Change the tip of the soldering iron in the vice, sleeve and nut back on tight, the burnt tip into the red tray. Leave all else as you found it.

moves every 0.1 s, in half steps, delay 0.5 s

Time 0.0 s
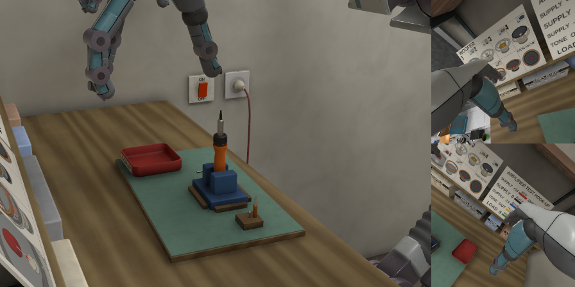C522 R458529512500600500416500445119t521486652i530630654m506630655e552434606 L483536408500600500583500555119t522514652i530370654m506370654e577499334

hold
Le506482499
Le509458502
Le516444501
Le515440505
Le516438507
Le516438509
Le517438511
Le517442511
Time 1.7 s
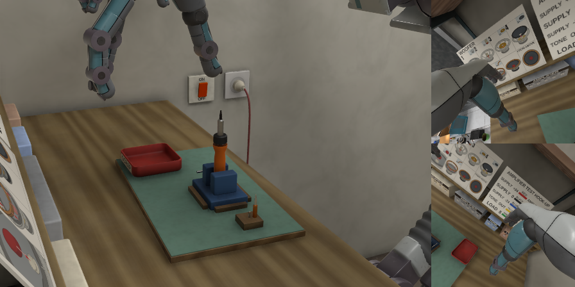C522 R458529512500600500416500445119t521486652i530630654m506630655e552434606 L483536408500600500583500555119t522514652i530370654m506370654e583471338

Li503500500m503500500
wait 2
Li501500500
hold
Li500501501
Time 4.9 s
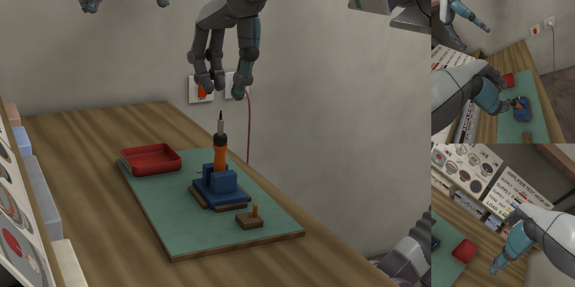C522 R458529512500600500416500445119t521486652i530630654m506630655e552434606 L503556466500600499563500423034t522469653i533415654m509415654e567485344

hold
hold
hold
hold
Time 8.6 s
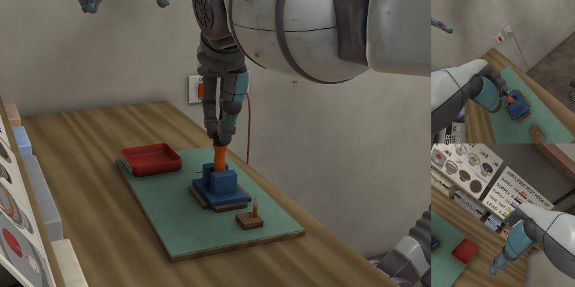C522 R458529512500600500416500445119t521486652i530630654m506630655e552433606 L502575465500600500523500403014t523455651i533422654m509419654e563512343

Lt500494499
L500500500m499509498
hold
Lt500493498i499504499m499509497
Lt500492498i499504500
Lt500495499i500502500m500506498
L499502496500498500500t500499500i500500499m500501500
L500506498t500501500i500499499m500499500
L497514503i500499500
L493516506500502500500t500501500i500499500m500500499
Lt500501500m500499500
L497510503t498506501i500495501m500503500
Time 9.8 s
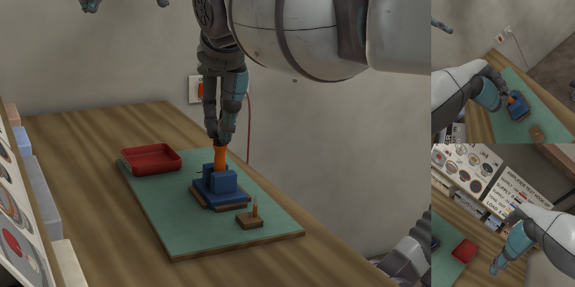C522 R458529512500600500416500445119t521486652i530630654m506630655e551433606 L502575465500600500524500403011t523454651i533424654m509421654e563511343

L498506502500498500500t498505502m500504501
L498504502t498505501m500505500
L500500502500496500500i500498501m500505500
L502500500500496500500m500506499
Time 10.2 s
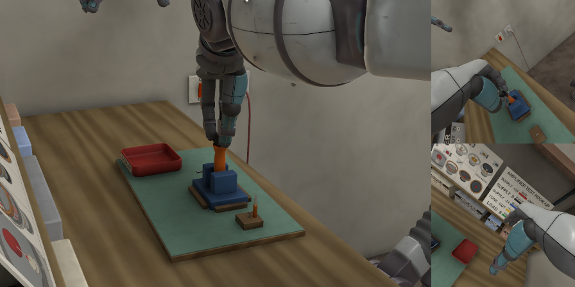C522 R458529512500600500416499445119t521486652i530630654m506630655e551433606 L502577465500600500524500403016t524457652i534422653m509420654e562512343

L502500500500494500500m500505500
L500500500500486500500t501492498i500504499m500503498
L500500500500468500500t502482495i499509497m500508495e509470494
L502500500500452500500t503474491i498513496m499512493e512474489
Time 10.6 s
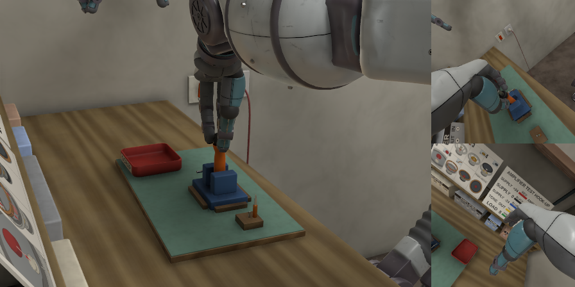C522 R458529512500600500416500445119t521486652i530630654m506630655e551433606 L501578466500600500525500403022t522463653i534418654m509424655e562513344

L504498501500442500500
L504500501500438500500i499507498m499513494e503502497
L502498502500436500500t504478493
L500498502500430500500t505478493i499507498m500514494
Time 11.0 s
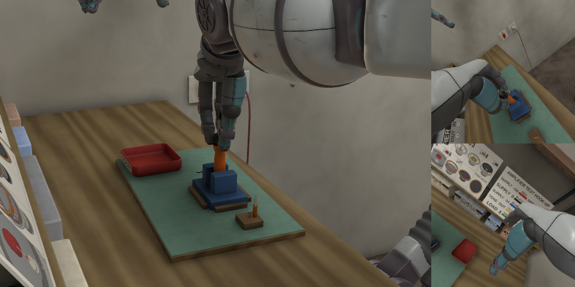C522 R458529512500600500416500445119t521486652i530630654m506630655e552433606 L501578466500600500533500406017t522461652i534419654m509427654e562512343

L501500504500426500500t507478493e471512525
L501500504498420500500
L501500504498410500500e439508560
L499500504498402500500t509478492m498516492
